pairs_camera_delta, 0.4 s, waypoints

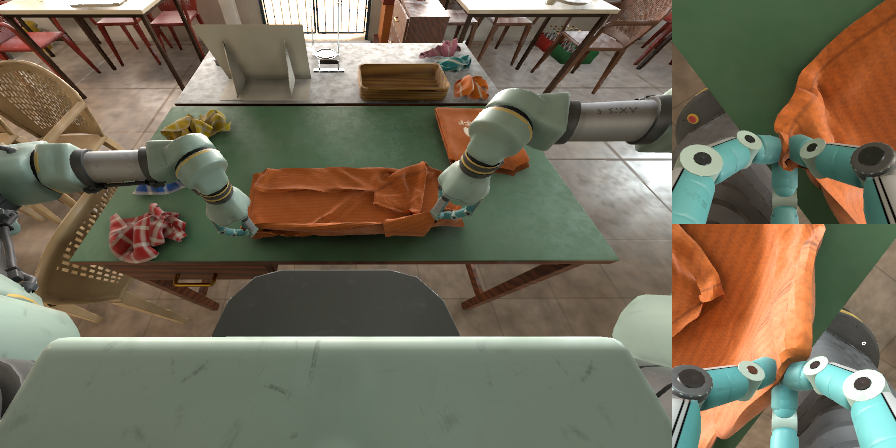R 256 -25 538, 0 53 85, 4 85 -53, 0, tips 0 -12 144, 5 3 142, -5 3 142. L -240 16 589, 0 52 85, 0 -85 52, 3, tips 0 10 144, 7 -5 143, -9 -4 143. Base. Head 0 58. Camera 1388, 0 -53 -85

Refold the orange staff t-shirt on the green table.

R: position x=+3 y=-64 z=+55 rotation rx=+0.1 ry=+0.0 rz=+0.0 grip=+24 thumb thumb_x=+0 thumb_y=+24 thumb_z=-16 index index_x=-27 index_y=-16 index_z=-25 middle middle_x=+26 middle_y=-16 middle_z=-24 | L: position x=-7 y=-41 z=+30 grip=+23 thumb thumb_x=+0 thumb_y=-24 thumb_z=-17 index index_x=-29 index_y=+17 index_z=-26 middle middle_x=+30 middle_y=+16 middle_z=-26 | base forward=+0 left=+0 turn_left=+0.0 | head pan=-0.2 tilt=-0.1
